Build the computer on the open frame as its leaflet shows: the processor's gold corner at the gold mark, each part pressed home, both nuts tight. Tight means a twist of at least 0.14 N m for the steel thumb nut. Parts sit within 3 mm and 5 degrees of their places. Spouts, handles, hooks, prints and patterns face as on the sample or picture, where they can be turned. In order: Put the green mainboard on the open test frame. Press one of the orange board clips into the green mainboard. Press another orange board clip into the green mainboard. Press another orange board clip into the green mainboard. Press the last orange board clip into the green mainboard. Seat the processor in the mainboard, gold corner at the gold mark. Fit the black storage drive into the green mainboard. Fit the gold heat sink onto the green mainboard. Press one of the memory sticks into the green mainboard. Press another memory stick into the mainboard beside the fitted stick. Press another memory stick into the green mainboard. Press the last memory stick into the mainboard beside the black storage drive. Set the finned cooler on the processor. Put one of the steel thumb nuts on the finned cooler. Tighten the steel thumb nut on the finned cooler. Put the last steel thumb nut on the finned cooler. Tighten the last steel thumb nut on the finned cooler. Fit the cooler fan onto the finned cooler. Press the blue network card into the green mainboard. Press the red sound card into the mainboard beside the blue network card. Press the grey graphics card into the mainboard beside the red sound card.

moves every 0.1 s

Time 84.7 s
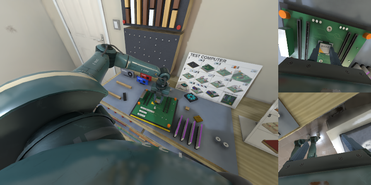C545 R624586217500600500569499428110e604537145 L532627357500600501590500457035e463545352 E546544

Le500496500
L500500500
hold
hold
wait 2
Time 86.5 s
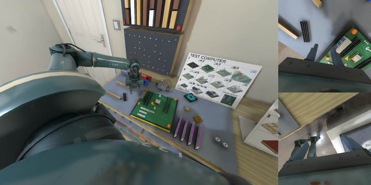C545 R624586217500600500569500428110e604537145 L489619368500600500600500500044e424542341 E546544

L455513512500487500500
L464512510500489500500
L474510507500492501500
L484506504500495501500
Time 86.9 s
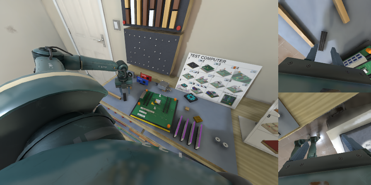C545 R624586217500600500569500428110e604537145 L473624372500600500599500516044e415542335 E546544

L493503502
hold
hold
hold
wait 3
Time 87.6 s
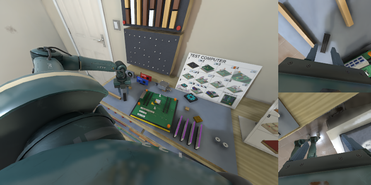C545 R624586217500600500569499428110e604537145 L471625373499600500598501518044e414542334 E546544

L500503499
L500508499
L500513499
L501516500
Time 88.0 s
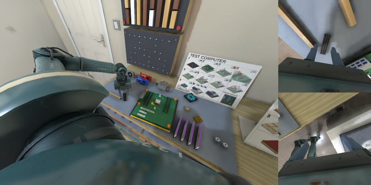C545 R624586217500600500569499428110e604537145 L471629372499600500598501518044e415542335 E546544

L501514500
L500512500
L500513500500501499460
L500513500500501498460
